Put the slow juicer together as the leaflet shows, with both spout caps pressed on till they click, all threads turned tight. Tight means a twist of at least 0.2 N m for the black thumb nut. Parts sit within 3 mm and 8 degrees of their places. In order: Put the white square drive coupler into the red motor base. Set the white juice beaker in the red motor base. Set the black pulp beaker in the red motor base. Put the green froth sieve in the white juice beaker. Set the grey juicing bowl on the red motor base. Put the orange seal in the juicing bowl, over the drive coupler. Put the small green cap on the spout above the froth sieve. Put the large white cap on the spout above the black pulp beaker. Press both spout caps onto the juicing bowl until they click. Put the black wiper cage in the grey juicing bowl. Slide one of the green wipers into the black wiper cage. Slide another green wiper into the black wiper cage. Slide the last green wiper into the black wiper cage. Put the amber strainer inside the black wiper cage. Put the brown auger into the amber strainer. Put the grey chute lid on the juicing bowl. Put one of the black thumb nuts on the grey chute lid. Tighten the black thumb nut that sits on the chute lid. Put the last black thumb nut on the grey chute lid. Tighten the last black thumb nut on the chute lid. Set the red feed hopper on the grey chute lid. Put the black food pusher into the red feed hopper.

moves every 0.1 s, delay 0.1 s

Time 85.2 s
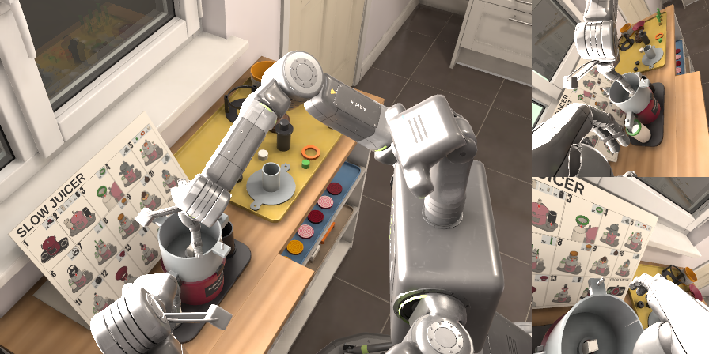C548 R462736428499600500465500594096t515467610i521626610m504627611r487627608l471619590e514674470 L463703356500600500507500400030t515475624i524431625m506431625r490460566l479461560e505709300

Rt500501501i500499501m500499500
Rt500504505i501494506m500497503r500491504l499502498
Rt501510509i502489510m501491508r500460508l501481512
Rt499516510i502483511m502486510r501423484l505442512
Rt501516508i502488507m502484510r502429459l508424484
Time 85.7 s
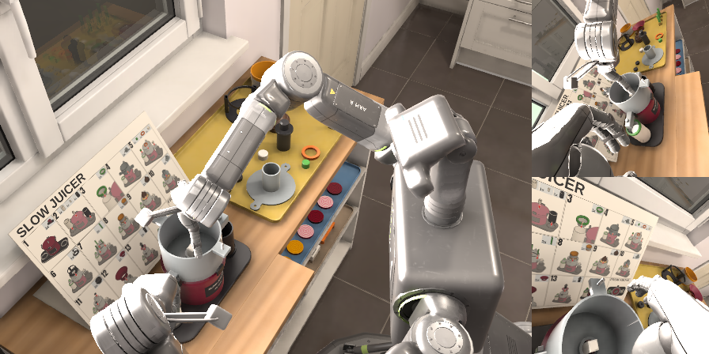C548 R462736428499600500465500594096t516472615i522621616m505623615r487611614l471616594e514674469 L463703356500600500507500400030t515475624i524431625m506431625r490460566l479461560e505709300

Ri501490505m501488507r501460454l506445458
Rt500505502r501490473l503479461
Rr501499494l501497484
Rm500499500r501500498l501500498
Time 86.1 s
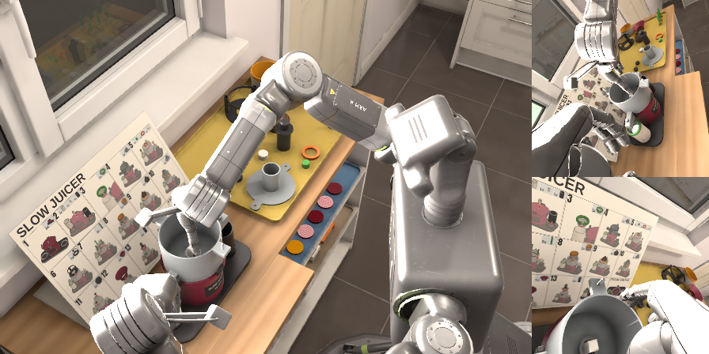C548 R462736428499600500465500594096t516488623i524607624m506607625r489540570l478539565e514674469 L463703356500600500507500400030t515475624i524431625m506431625r490460566l479461560e505709300

Rr500500498l501500498
Rr500500498
Rr500500498l500500498
Rl500500499
R504495505500499500500t500510502i500493501m500495500l500500499
R510489514500497500500t500516502i500487501m500490500
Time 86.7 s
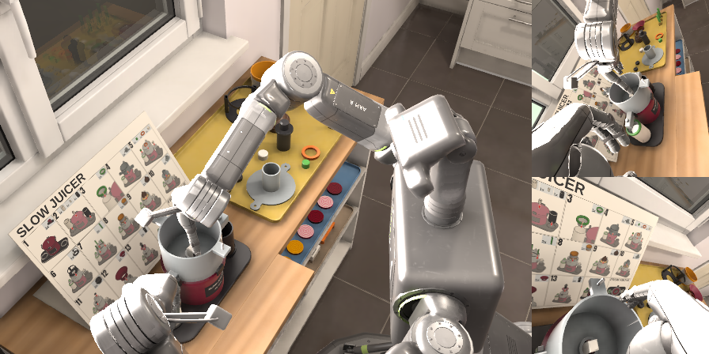C548 R462736428499600500465500594096t515488623i524605624m506606625r490540566l479539561e514674469 L463703356500600500507500400030t515475624i524431625m506431625r490460566l479461560e505709300

R515484524500494500500t500515501i500487500m500488500
R519485531500490500500t500510500i500489500m500488500
R521490535500487500500t500502500i500495500m500490500
R521496537500483500500t500503500i500497500m500495500e523494549
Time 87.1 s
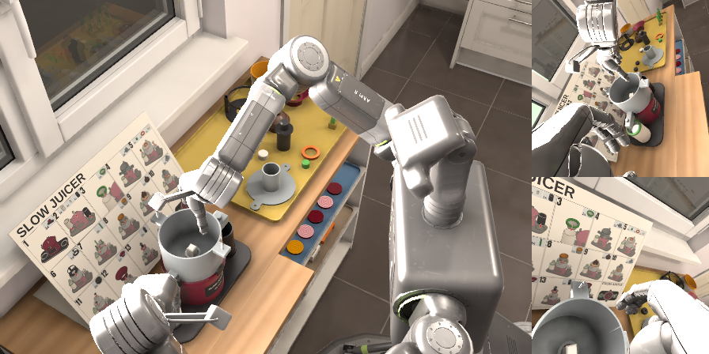C548 R466732436499600500458500591071t515505625i524590625m506593625r490540566l479539560e519670480 L463703356500600501507501400030t515475624i524431625m506431625r490460566l479461560e505709300

R521500539500481500500t500503500m500501500e527498552
R523502542500479500500t500510500i500497500m500499500r500500499l500501498e531504556
R525503544500479500500t500499500i500499500m500499500r500501500l500500499e536510559
R525502546500479500500t500505499i500496500m500494499r500500499l500500499
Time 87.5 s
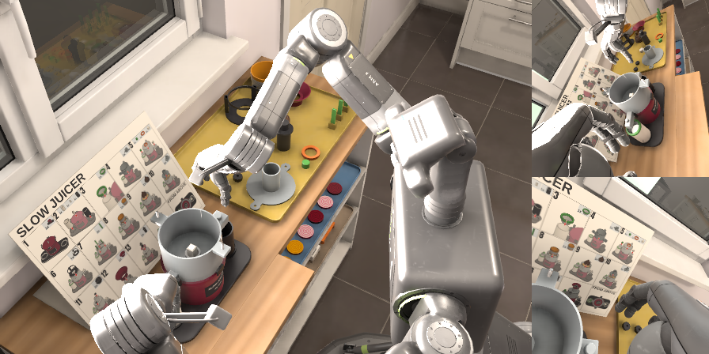C548 R475731452499600500436499577063t515509625i524586625m506589625r490540566l479539559e530669501 L463703356500600501507501400030t515475624i524431625m506431625r490460566l479461560e505709300

R525502546500480499500t500496500i500501500m500499500r500500501l500500501
R525503546500480499500
R525503545501480500500
R525503546501479500500e558539545
